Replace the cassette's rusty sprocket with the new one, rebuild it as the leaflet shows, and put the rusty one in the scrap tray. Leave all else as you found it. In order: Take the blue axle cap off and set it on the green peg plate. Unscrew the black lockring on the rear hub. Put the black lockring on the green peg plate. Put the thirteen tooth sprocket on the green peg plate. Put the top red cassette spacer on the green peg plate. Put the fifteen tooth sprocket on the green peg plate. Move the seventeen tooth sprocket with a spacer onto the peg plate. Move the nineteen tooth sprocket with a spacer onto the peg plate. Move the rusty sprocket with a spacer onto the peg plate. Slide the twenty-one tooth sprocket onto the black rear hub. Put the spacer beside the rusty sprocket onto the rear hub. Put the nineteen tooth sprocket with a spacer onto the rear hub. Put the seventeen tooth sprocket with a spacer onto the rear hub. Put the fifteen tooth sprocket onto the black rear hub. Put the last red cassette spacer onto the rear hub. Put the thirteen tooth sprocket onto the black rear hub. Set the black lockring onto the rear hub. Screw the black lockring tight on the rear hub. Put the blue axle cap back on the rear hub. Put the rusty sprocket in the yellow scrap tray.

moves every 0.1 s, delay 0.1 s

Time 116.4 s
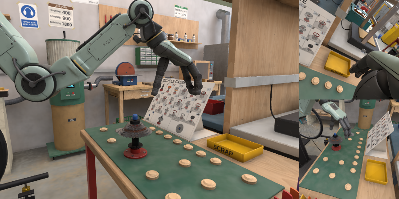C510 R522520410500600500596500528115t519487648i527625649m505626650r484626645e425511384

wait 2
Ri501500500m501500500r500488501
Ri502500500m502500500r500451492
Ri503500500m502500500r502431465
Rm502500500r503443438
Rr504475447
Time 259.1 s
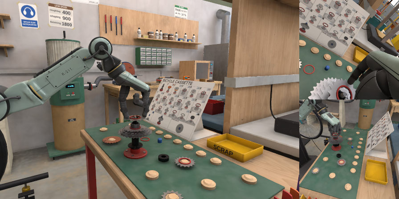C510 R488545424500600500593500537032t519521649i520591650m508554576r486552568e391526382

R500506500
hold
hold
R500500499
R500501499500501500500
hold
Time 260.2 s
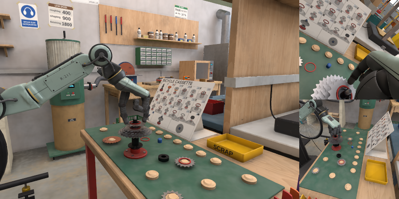C510 R488549424500600500594500535032t519521649i520591650m508554576r486552568e388527381

R500505500
R500505500
R500506500
R500505500
R500503500
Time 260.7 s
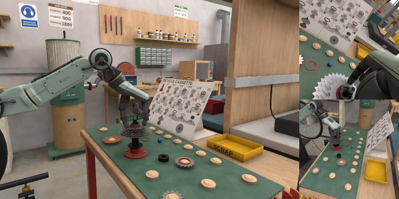C510 R488553424500600500593500535032t519521649i520591650m508554576r486552568e387527380

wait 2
R500502500t502518497i502483497
Rt501511498i501489498m500499504r501498503
Rt501501500i500499500m500498509r501497508
R500500500t501496500i500504500m500500508r500499508
R500494500t501495500i500505500m500500508r500499507
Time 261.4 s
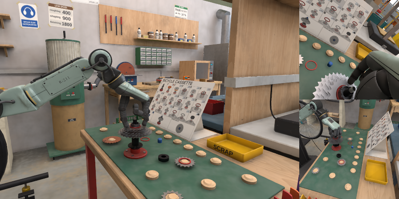C510 R488553424500600500594500535032t519521649i520591650m508552583r487549573e387527380

R500486500t500495500i499505500m500500506r500499505
R501476500
R504471499t500503500i500498500
R511476495t500506500i500495500
R521484490500499500500i500495500
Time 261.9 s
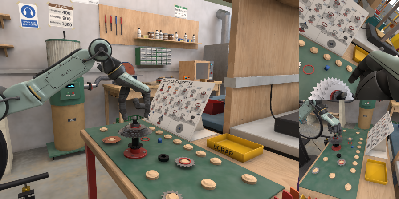C510 R489543423500600500594500535038t520517649i519596650m508552590r487548580e391526382

R532493485t500502500i500498500
R541498481t500508499i501492499m500500498r500500498
R545501479t500499500i500499500m500501500r500500501
R546504478t500504500i500494500m500500499r500500499
R545511479t500497500i500503500m500500501r500500501
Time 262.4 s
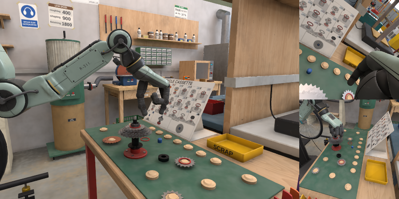C510 R510540413500600500593500536028t520524648i520588650m508552589r487548579e410520382

R543519480t500498500i500502500
R536529483500499499500
R529538486
R520543491
R512544495
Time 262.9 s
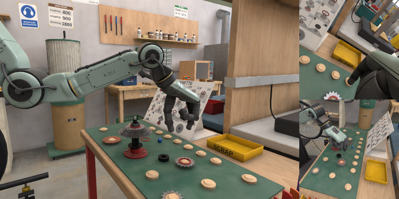C510 R530555404499600500593501538030t519522648i520590650m508552590r487548580e421514379

R505539497
R501532499
R499524501
R499515501
R499507501
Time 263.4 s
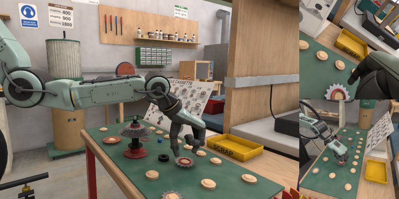C510 R533572403499600500593500537030t519522648i520590650m508552590r487548580e421514378

hold
hold
hold
R500505500500499500500
R500509500
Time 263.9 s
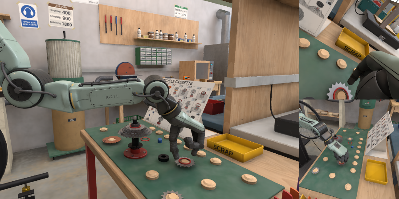C510 R532574403500600500593500537030t519522648i520590650m508552590r487548580e421514378

R500509500
R500507500
R500506500
R500504500
R500504500
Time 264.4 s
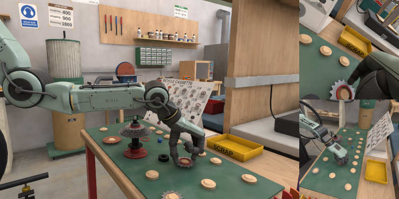C510 R533577403500600500592500538030t519522648i520590650m508552590r487548580e421514378

hold
hold
Rt500502500i500499500
R499504500t500506500i500496500
Rt500509500i500493500
Rt500512500i501489500
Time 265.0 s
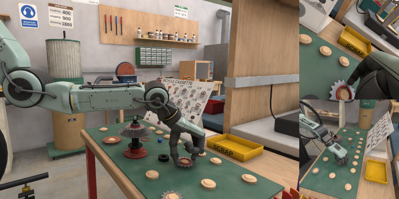C510 R533577403500600500592499538027t519524649i520587650m508552590r487548580e421514378

Rt500503500i500498500
Rt501510498i501491498m500500497r500500497
Rt501517496i502484496m500499496r500500496
R499504500t502519496i503482496
R499500500m500500496r500500496
R499496500m500500496
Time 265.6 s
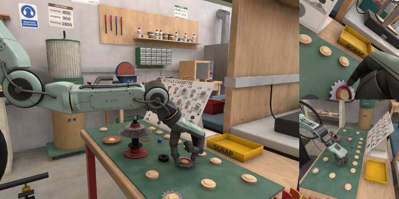C510 R533577403500600500592499538026t519524649i520587650m508551586r487548576e421514378

R500491500m500500496r500500497
R500485500m500500496r500501497
R499477500
R499469500m500500497r500501497
R497461502
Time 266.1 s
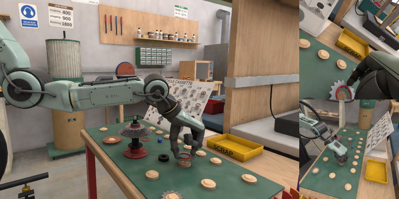C510 R532571403500600500592500538026t519524649i520587650m508552580r487549571e420514378

R493455504m500501498r500501497
R485454507
R477459511
R468466515m500502498r500501499
R462474518
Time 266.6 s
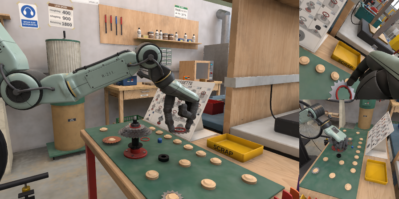C510 R524545407501600500593499538026t519524649i520587650m508553577r487551568e416517380

R458484520500501501500
R456492521
R455497521
R457500520
R463503517
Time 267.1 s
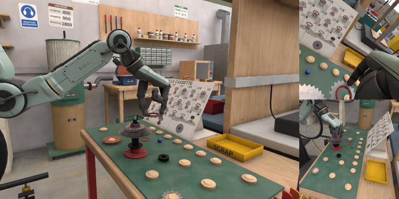C510 R503539417501600500593499537027t519524649i520587650m508555575r487551567e403523382

R470507514
R480514510
R489519506
R495517502
R499512500500500501500
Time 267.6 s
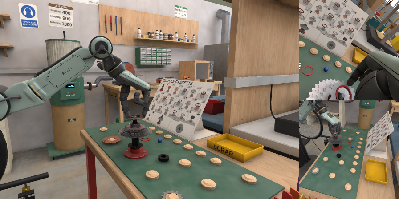C510 R489544424501600500593499537027t519524649i520587650m508555575r487551567e390526382

R500506500
hold
hold
hold
hold
R500501499500502499500
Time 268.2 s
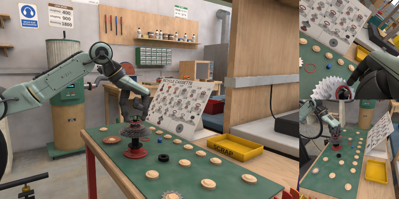C510 R488547424500600500593500537027t519524649i520587650m508555575r487551567e389527381

R500502499
R500502500
R500503500
R500505500
R500506500
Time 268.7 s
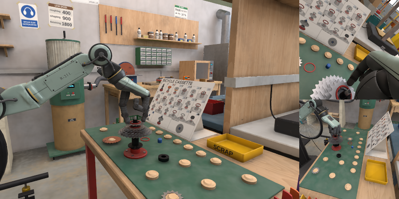C510 R488549423500600500594500535027t519524649i520587650m508555575r487551567e388527381

R500505500
R500504500
R500504500
R500503500
hold
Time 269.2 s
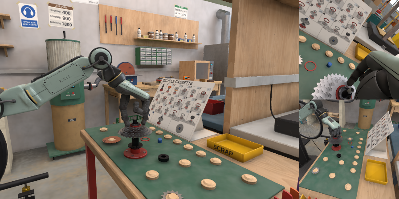C510 R488551423501600500594499535027t519524649i520587650m508555575r487551567e387527380

hold
Rm500499501r500500501
Rt501513497i501488497m500499504r500499503
Rt501503499i500498499m500498509r500498509
R500500500t500497500i499504500m499501509r500499509
R500495500t501496500i500505500m499500507r500499507
R500487500t500495500i499506500m500500503r500499505
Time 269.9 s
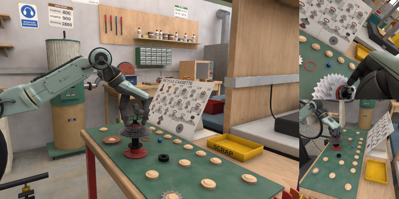C510 R488551423501600500594499535028t519524648i520589650m508553585r487550576e387527381

R500477501t500496500i500502500m500500502
R500472505t500503500i500498500m500499503
R499478514t500506500i500495500
R498486524
R497494535500499500500t500500501i500499500
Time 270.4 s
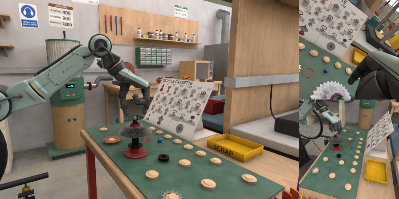C510 R488540428501600500594499535027t520524648i519589650m508552589r487548580e393525384

R497499544t500504500i500495500m500501499r500500499
R497503548t500500499i500499500m500501500r500500499
R497505549t500503499i500498500
R496513548500499500500t500499500m500500501r500500501
R496521545r500500501
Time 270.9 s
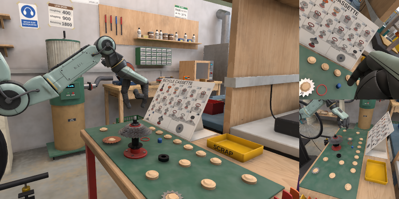C510 R487541453501600500593500536024t520527648i520587650m508553589r487548579e397522395

R497530537501499500500
R498538529
R498543519
R499542511
R499537505
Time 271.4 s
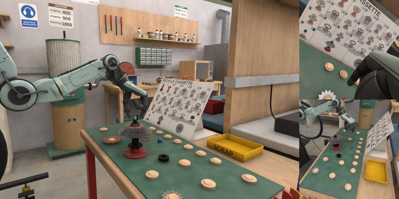C510 R485560470500600499593501537025t520526648i520587650m508552589r487548580e396522399

R500531501501499500500
R500522498
R500514498
R500507499
hold
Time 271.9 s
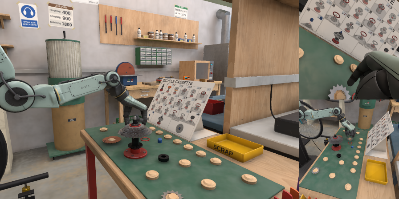C510 R485573471499600500592501538025t520526648i520587650m508552589r487548580e395522398

hold
R500505500
R500509500
R500509500
R500507500
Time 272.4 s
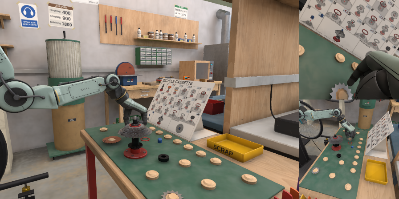C510 R485576471500600500592500538025t520526648i520587650m508552589r487548580e395523397

R500506499
R500505500
R500504500
Rt500501500
Rt500505499i500495499m500500499r500500499
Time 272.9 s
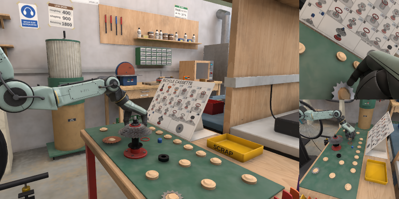C510 R485577471500600500592500538025t519525648i520586650m508552589r487548580e395522397

Rt501511498i501489498m500500496r500500496
Rt501518496i502483496
Rt502518496i503484496m500500496r500500496
Rm500500496r500500497
Rm500500496r500500497
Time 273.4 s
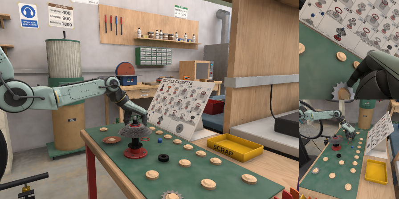C510 R485578471500600500592500538022t519528648i520584649m508552584r487549575e395523397

Rm500500496r500500497
Rm500500496r500501497
hold
Rm500501497r500501497
R499500500
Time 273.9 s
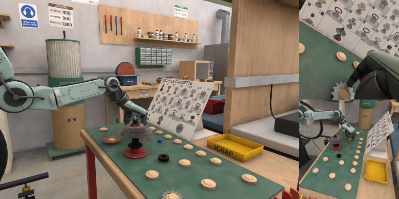C510 R485578471500600500593500538022t519528648i520584649m508553578r487549571e395523397

R499496500
R500490500m500501499r500501498
R500485500
R500478499
R500470499
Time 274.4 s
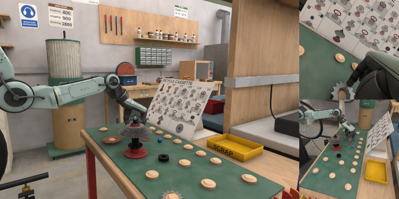C510 R485573470500600500592500538022t519528648i521584649m508554576r487551567e395523397

R501461497
R501456492
R501455484
R502458476
R503465467499501501500
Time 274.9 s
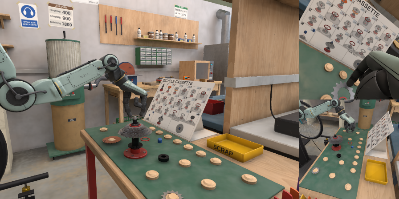C510 R485550465500600501592499538022t519528648i521584649m508554576r487551567e397522397

R503474460
R503483455
R504490452
R503496451
R503499453
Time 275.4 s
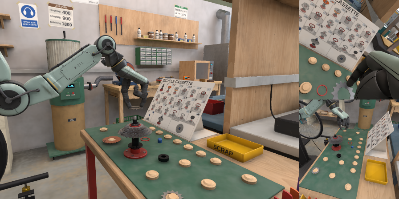C510 R487539442500600500593500537022t519528648i521584649m508554576r487551567e395524388

R503503460
R503507469
R501514479
R500518489
R500517496
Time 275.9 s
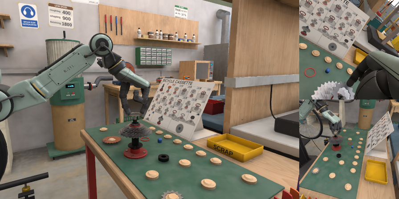C510 R488543424499600500593500537022t519528648i521584649m508554576r487551567e391526382

R500512499
R500506500
R500502500
hold
hold
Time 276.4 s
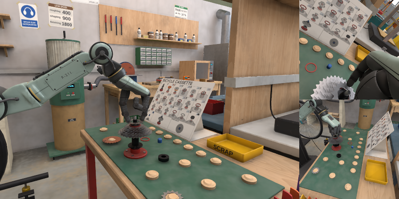C510 R488548424499600500593501537022t519528648i521584649m508554576r487551567e389527381

R500500500500501500500
R500500500499502500500
R500501500
R500502500500501500500
R500503500
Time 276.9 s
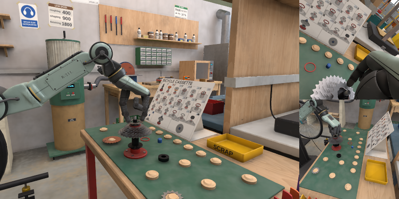C510 R488548424500600499593501536022t519528648i521584649m508554576r487551567e389527381

R500504500
R500505500
R500505500
R500503500
hold
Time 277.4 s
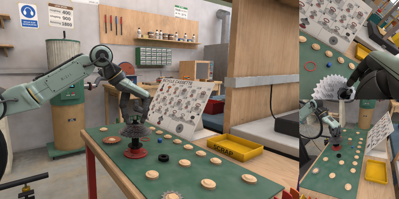C510 R488550424499600499594501535022t519528648i521584649m508554576r487551567e388527381

R500501500
hold
hold
Rt501515497i501486497m500499501r500501501
Rt501507499i500493499m500499506r500499505
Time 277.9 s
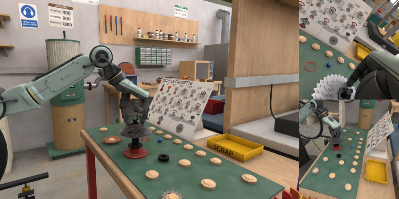C510 R488550424500600499594501535021t519529648i520584649m508554576r487551567e388527381

Rt500499500i499501500m500500507r500498510
R500500500t500496501i499504501m500499510r500499508
R500496500t500495501i499505501m500498506r500499507
R500491500m500499505
R500486500i500501500
